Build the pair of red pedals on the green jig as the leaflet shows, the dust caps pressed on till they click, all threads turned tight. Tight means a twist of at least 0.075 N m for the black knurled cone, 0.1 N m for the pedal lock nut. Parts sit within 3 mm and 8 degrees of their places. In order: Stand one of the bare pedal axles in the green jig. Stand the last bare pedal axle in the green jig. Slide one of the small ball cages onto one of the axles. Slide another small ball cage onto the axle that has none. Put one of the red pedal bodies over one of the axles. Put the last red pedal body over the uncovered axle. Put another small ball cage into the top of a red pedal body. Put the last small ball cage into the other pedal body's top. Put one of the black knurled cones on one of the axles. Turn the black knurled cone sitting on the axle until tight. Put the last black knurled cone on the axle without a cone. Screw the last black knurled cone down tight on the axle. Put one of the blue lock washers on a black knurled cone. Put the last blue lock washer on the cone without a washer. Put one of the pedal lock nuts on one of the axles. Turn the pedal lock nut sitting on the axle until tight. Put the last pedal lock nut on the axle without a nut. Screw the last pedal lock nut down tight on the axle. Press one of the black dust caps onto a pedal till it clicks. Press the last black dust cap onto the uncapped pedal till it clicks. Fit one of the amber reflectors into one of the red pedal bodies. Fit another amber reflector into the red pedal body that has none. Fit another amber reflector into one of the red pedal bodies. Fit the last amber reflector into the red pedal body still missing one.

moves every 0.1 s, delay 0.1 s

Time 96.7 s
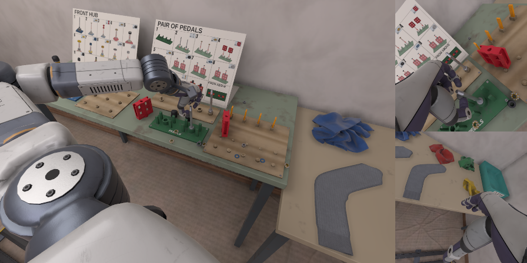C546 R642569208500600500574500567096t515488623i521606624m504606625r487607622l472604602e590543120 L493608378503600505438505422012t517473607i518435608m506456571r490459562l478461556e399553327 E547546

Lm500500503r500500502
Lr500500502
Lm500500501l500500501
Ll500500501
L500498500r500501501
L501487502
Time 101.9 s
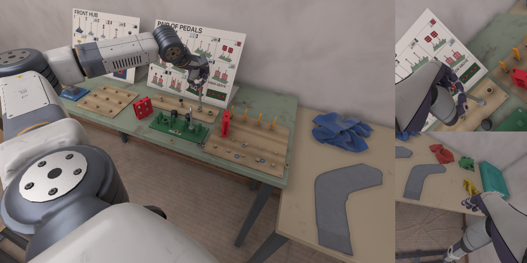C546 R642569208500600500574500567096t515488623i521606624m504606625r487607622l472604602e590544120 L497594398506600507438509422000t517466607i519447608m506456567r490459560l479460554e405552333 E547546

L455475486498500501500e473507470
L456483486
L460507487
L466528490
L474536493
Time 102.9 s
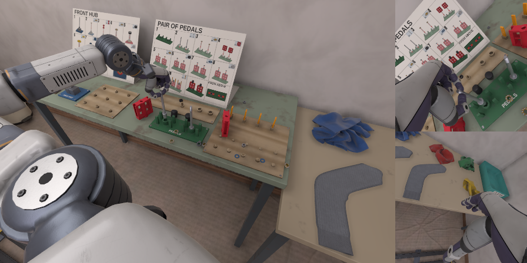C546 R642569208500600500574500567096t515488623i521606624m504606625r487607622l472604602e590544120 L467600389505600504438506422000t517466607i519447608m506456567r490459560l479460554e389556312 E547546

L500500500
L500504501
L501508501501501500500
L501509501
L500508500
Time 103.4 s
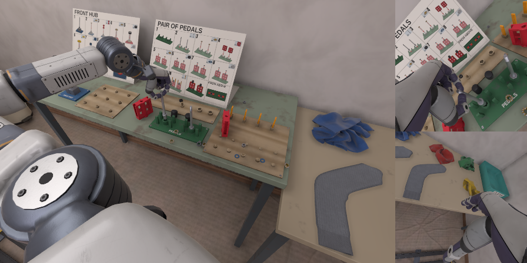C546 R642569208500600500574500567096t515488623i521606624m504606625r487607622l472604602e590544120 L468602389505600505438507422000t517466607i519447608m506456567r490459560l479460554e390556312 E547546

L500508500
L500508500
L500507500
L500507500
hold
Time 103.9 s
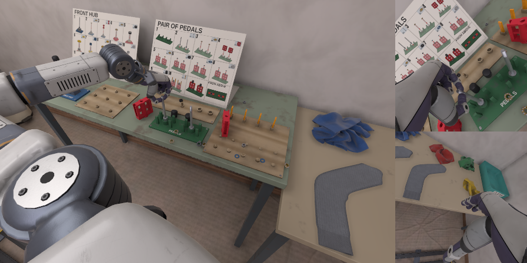C546 R642569208500600500574500567096t515488623i521606624m504606625r487607622l472604602e590544120 L468606389505600505438507422000t517466607i519447608m506456567r490459560l479460554e390555312 E547546

L500501500
hold
hold
L500502500
L500503500t501497499i500502499m500500499l500500499
L500503500t500499500i500501500l500500499
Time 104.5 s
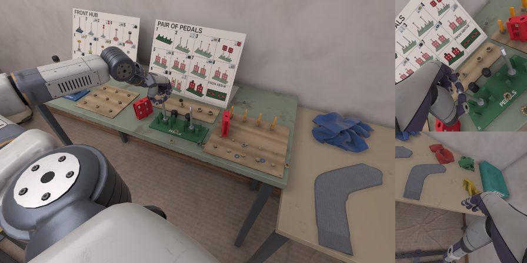C546 R642569208500600500574500567096t515488623i521606624m504606625r487607622l472604602e590544120 L468608389505600505438507422000t517466607i519447608m506456567r490459559l478460554e390555312 E547546

Lt500501500i500499500m500500501l500500501
Lt500504500i500497500m500500501l500500501
Lt500506500i500495499
Lt500509501i499488499m500500503r500500502l500500502
Lt500503500i499491500m500500505r500501505l501501503
Lt500499499i499494500m500500505l501501504
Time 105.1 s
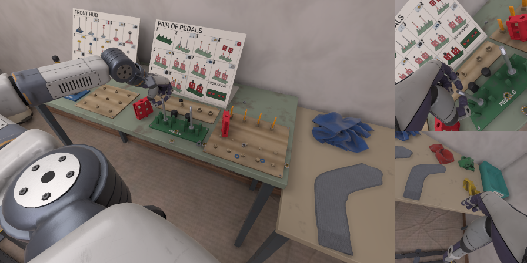C546 R642569208500600500574500567096t515488623i521606624m504606625r487607622l472604602e590544120 L468608389505600505438507422013t517474607i518436608m506457570r490459562l478460556e390555312 E547546

Lt500497499i499499500m500500504r500501504
Lr500500502l500500502
hold
Lr500500501
hold
L500498500
L501488499500501501500
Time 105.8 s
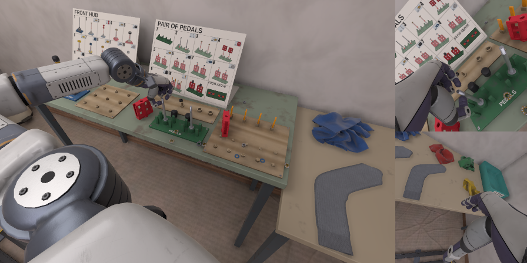C546 R642569208500600500574500567096t515488623i521606624m504606625r487607622l472604602e590543120 L468608389505600505438507422010t517471606i518435608m507457574r490460566l478461559e390555312 E547546

L503479497501504501500t499506500i499494500
L510481492503510500500t498516505i498483506
L515490487505515500500t498520513i497475516e499504498
Re499498500 L518495485505517500500t499522517i499479516e501505499
L518496486505517500500t500515512
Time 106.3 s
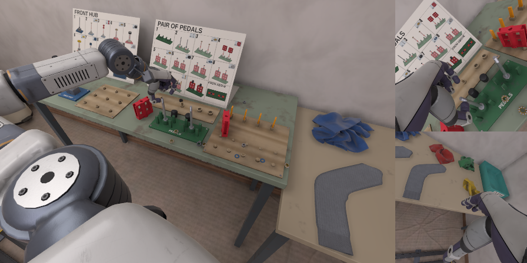C546 R642569208500600500574500567096t515488623i521606624m504606625r487607622l472604602e590543120 L472600385505599509426510434038t516488616i515414620m507457574r490460566l478461559e389556312 E547546

L518496486505517499500t501507505i501497503
L517498485505517499500t500502501
L517498485505517498500
L517499485505517498500t499501500
L517499485505517498500
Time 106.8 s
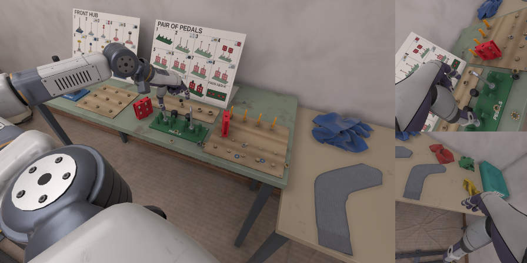C546 R642570208500600500574500567096t515488623i521606624m504606625r487607622l472604602e589543120 L483599377512598517408517464052t515499624i515407626m507457574r490460566l478461559e390557312 E547546

L517500485504517498500
L517500486504517497500e503505505
L517500486504517497500e503507505
L517501486504517497500
L517502486504516496500
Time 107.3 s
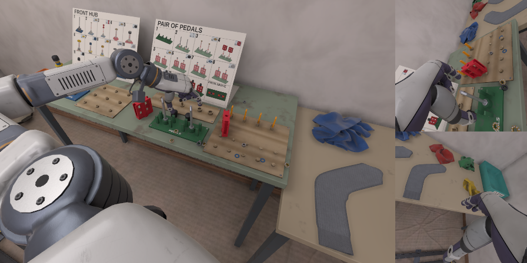C546 R642569208500600500574500567096t515488623i521606624m504606625r487607622l472604602e589543120 L492599369522596520403523496053t515499624i515407626m507457574r490460566l478461559e391559315 E547546

L516505486504516496500
L517505486503517496500
L517507487503517496500
L517509487503517496500
L517511486502516495500
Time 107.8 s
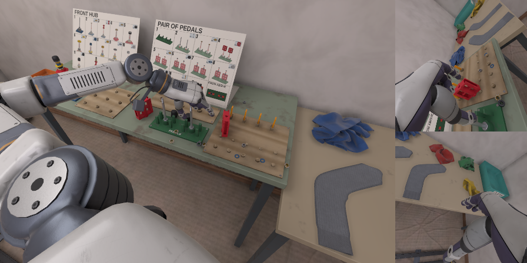C546 R642569208500600500574500567096t515488623i521606624m504606625r487607622l472604602e589543120 L501602362533593517407529524053t515499624i515407626m507457574r490460566l478461559e395560320 E547546

L517513486502516495500
L516517487502517495500
L516519487502517495500
L516520488501515495500
L514518490501513496500
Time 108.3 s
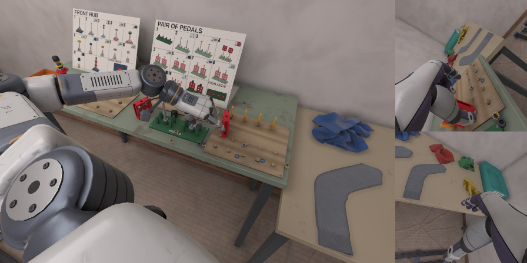C546 R642569208500600500574500567096t515488623i521606624m504606625r487607622l472604602e589543119 L511611354547588507423536553053t515500624i515407626m507457574r490460566l478461559e402558329 E547546

L509511494501508498500
hold
hold
hold
L500510500
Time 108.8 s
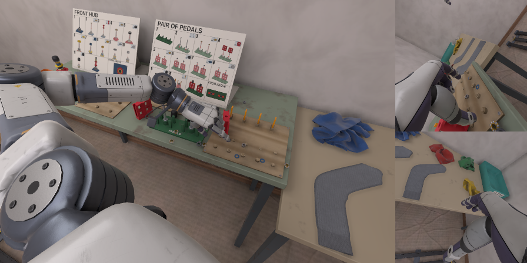C546 R642569208500600500574500567096t515488623i521606624m504606625r487607622l472604602e589543120 L513614353549587505428537558053t515500624i515407626m507457574r490460566l478461559e405557332 E547546

L500520500
L500523500
L500520500
L500515499
L501510499
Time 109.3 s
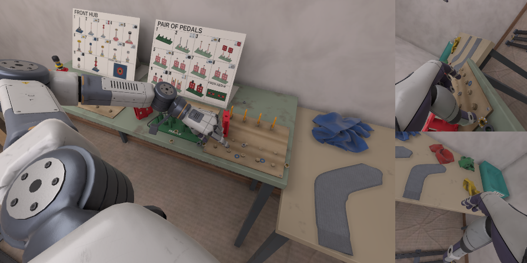C546 R642569208500600500574500567096t515488623i521606624m504606625r487607622l472604602e589543119 L513623352549587505428537558053t515500624i515407626m507457574r490460566l478461559e408556335 E547546

L504504498
L507501496
L508500495
L508500495
L506499496
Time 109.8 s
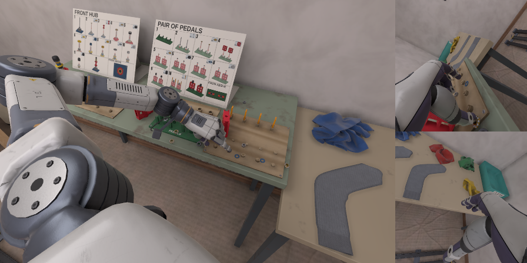C546 R642569208500600500574500567096t515488623i521606624m504606625r487607622l472604602e589543120 L516624351548587505427537558053t515500624i515407626m507457574r490460566l478461559e410555337 E547546

L505497496
L503491498
L501483499
L500477500
L500476500
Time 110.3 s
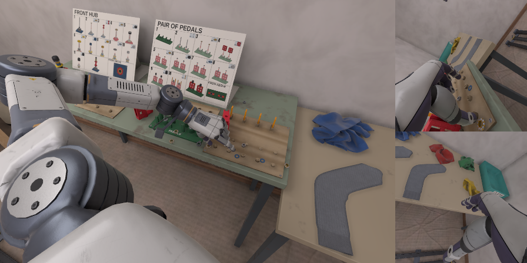C546 R642569208500600500574500567096t515488623i521606624m504606625r487607622l472604602e589543119 L518619350548587505428537558053t515500624i515407626m507457574r490460566l478461559e408555336 E547546

L499484500
hold
hold
hold
L490500504499496503500t500494498i499507494
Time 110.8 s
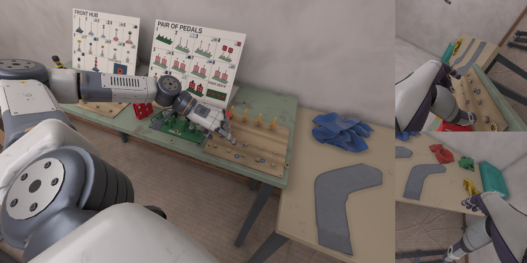C546 R642569208500600500574500567096t515488623i521606624m504606625r487607622l472604602e589543119 L518614350548587505428537558053t515500624i515407626m507457574r490460566l478461559e407555335 E547546

L479499508499492507500t501489491i500510488
L472499510499490510500t501487484i501513483
L471499510498489511500t500491485i501510487
L471500511498488511500t500490490i501510493
L471500511497488510500t500493498i500501500
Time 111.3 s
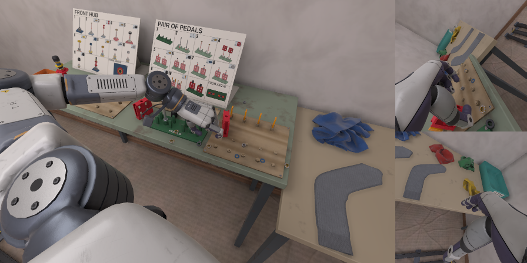C546 R642569208500600500574500567096t515488623i521606624m504606625r487607622l472604602e589543120 L504614355532594510413525543028t516484608i516425608m507457574r490460566l478461559e399558326 E547546

L471501511496488510500t501485496i502512496m500500498r500499498l501500499
L471503512496488510500t501497499i501505500m500500501r500499500l501500500
L471506512496488510500m500500501
L471509512495488510500t500503501r500500501l500500501e493500490
L471514512495487510500t500500499i500503499e495501492
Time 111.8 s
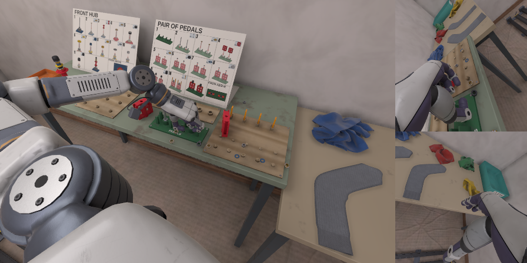C546 R642569208500600500574500567096t515488623i521606624m504606625r487607622l472604602e589543120 L487616361513599507403511521017t517477606i517432608m506457574r490459566l479461559e394558319 E547546

L472518512494487509500t501487496i502513494m500500497r500500498l500500498
L476520510495489507500t500499500i499499500m499500500r500501500l500501500
L481518508496492506500i499495502l500500501
L490510504498495504500m500500502r500500501l500500501
L496504501
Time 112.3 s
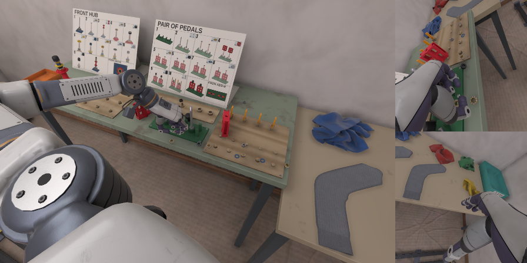C546 R642569208500600500574500567096t515488623i521606624m504606625r487607622l472604602e589543119 L476625365500600500400500503015t517474606i517432608m506457574r490460566l479461560e393557317 E547546

L500500500500500500500
hold
hold
L500510500
L500519500
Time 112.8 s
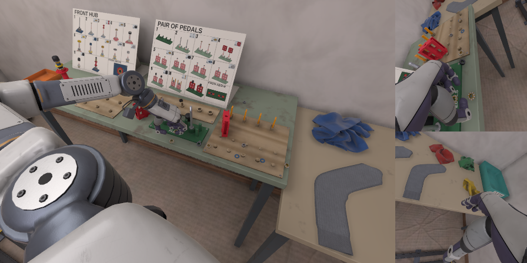C546 R642569208500600500574500567096t515488623i521606624m504606625r487607622l472604602e589543120 L476625365500600500400500503016t517475606i517431608m506457575r490460566l479461560e393557318 E547546

L501522500
L501519500
L500515500
L500510500
hold
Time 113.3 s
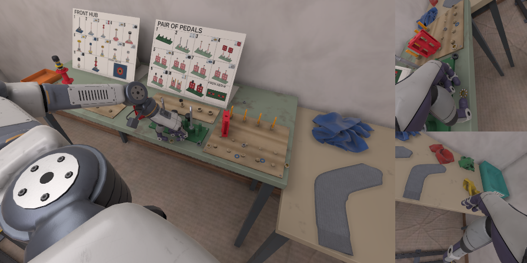C546 R642569208500600500574500567096t515488623i521606624m504606625r487607622l472604602e589543120 L476635365500600500400500503016t517475606i517431607m506457575r490460566l479461560e395556320 E547546

hold
Lt501495500i501504500
hold
L499501500i500504501
Li500504501
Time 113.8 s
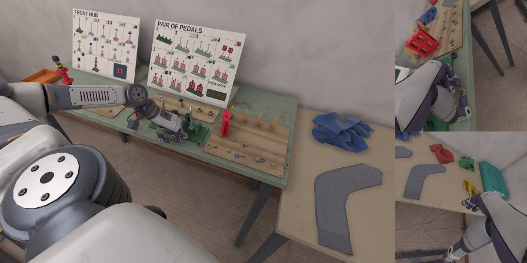C546 R642569208500600500574500567096t515488623i521606624m504606625r487607622l472604602e589543120 L476636365500600500400500503010t518471606i518435607m506457575r490460566l479461560e395556320 E547546

Li500504501
Lt500498500i501505500
Lt500497500i501505500
Lt500501500i500501500
Lt500499499i500502499m500500498r500500499l500500499
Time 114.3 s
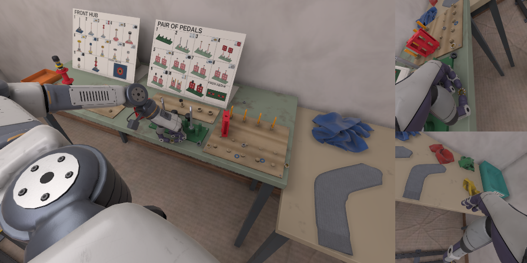C546 R642569208500600500574500567096t515488623i521606624m504606625r487607622l472604602e589543120 L476635366500600500400500503007t518470606i518439608m506457575r490460566l479461560e395556321 E547546

Lt500497498i500503498m500500497r500500497l501500497
Lm500500497
Lt500496499i500504499m500500497r500500497
Lt500497499i501504499m500500497r500500497l500500498
Lm500500497l500500498
Lm500500497r500500497l500500498
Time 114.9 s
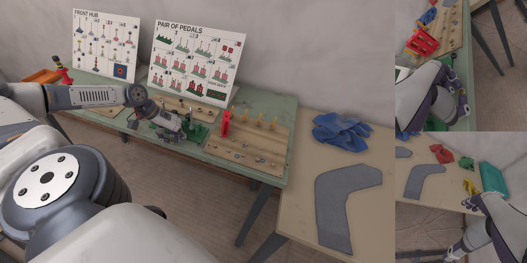C546 R642569208500600500574500567096t515488623i521606624m504606625r487607622l472604602e589543120 L476635365500600500400500503006t518469606i518439608m506457569r491460561l479461555e395556320 E547546

L500500500m500500497l500499498
L501494501500499500500
L502484502500497500500m500499498r499499498l500499498
L505471503500493500500e495502492
L508460504500490500500e494502491
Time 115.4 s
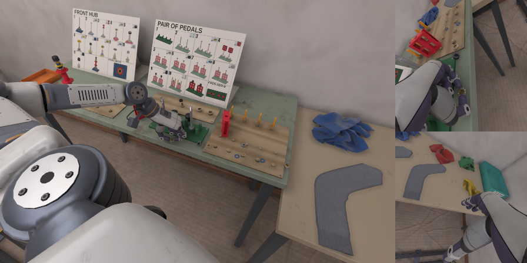C546 R642569208500600500574500567096t515488623i521606624m504606625r487607622l472604602e589543119 L477629366500600500400500498006t518468606i518439608m506456566r490459558l479460553e393557318 E547546

L510453506500487500500m500500499r500498499l500499499
L510451506500486500500
L510451507500486500500
L510453507500486500500
L511461507500485500500
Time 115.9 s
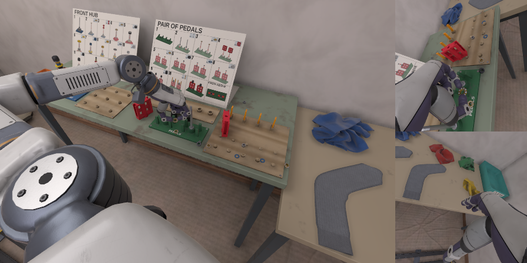C546 R642569208500600500574500567096t515488623i521606624m504606625r487607622l472604602e589543120 L482604369500600500404500473006t518468606i518439608m506456565r490458557l478459552e392555317 E547546

L512472508500484500500e505501508
L513484508499483500500
L513492509500483500500
L513499508500482500500
L513503508500482500500
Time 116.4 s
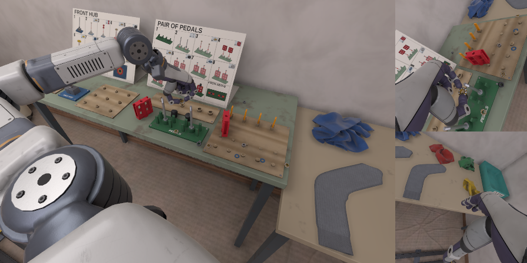C546 R642569208500600500574500567096t515488623i521606624m504606625r487607622l472604602e589543120 L488595373500600500415500448006t518468606i518439608m506456565r490458557l478459552e396554322 E547546

L513506508500483500500
L512507507500484500500
L508505504500490499500
hold
hold
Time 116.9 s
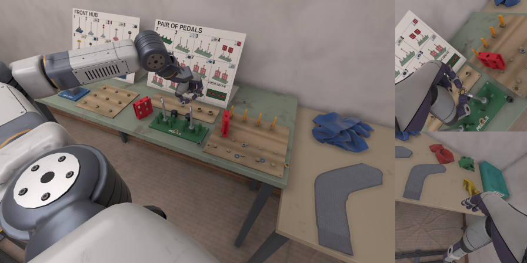C546 R642569208500600500574500567096t515488623i521606624m504606625r487607622l472604602e589543119 L493597377500600500430500428006t518468606i518439608m506456565r490458557l478459552e399553327 E547546

hold
hold
L499506501496500496500
L498512502492500493500
L498513502493500494500
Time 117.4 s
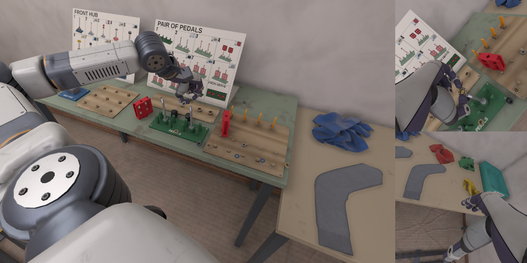C546 R642569208500600500574500567096t515488623i521606624m504606625r487607622l472604602e589543120 L493599377504600496430500428006t518468606i518439608m506456565r490458557l478459552e398553326 E547546

L499511501
L500508501
L500506500500499499500
L500505500
L499504500500500500500
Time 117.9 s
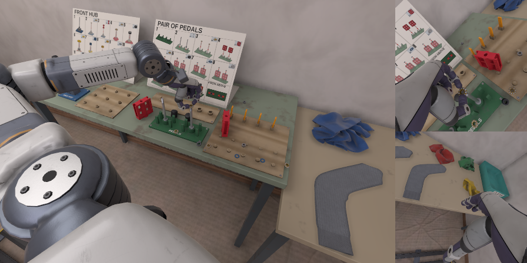C546 R642569208500600500574500567096t515488623i521606624m504606625r487607622l472604602e589543120 L493604377509599492431500428006t518468606i518439608m506456565r490458557l478459552e398553325 E547546

L499503500
L500501500
hold
hold
L500510500497500497500
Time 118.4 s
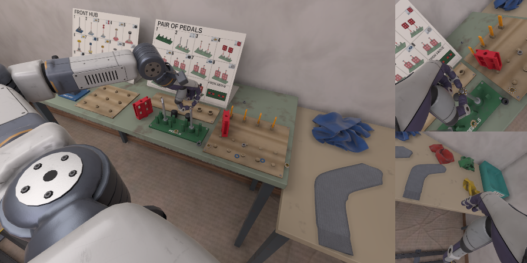C546 R642569208500600500574500567096t515488623i521606624m504606625r487607622l472604602e589543120 L493605377509599492431500428006t518468606i518439608m506456565r490458557l478459552e398553325 E547546

L500521500494500494500
L499526501492500492500
L499526501493500492500
L499527501495500495500
L499528500498500497500
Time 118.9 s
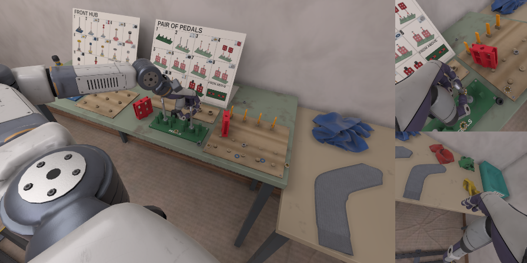C546 R642569208500600500574500567096t515488623i521606624m504606625r487607622l472604602e590543120 L493619377520596480430499428006t518468607i518439608m506456565r490458557l478459552e399553326 E547546

L500525500
L500520500t500498499
L500511500t500499500i500501500
Lt500501500i500499500
L500500500t500504501i500496500
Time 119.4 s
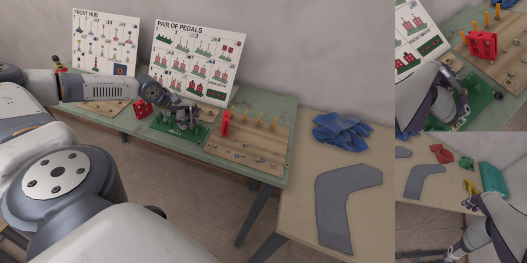C546 R642569208500600500574500567096t515488623i521606624m504606625r487607622l472604602e589543120 L493626377521596480430500428007t518469607i518438608m506456565r490458557l478459552e400553327 E547546

Lt500506501i500494500
Lt500504500i499495500m500501504r500502503l501502502
Lm500500506r500503504l501502503
Lm500501507r500501506l501502504
Lm500500505r500500505l500501505
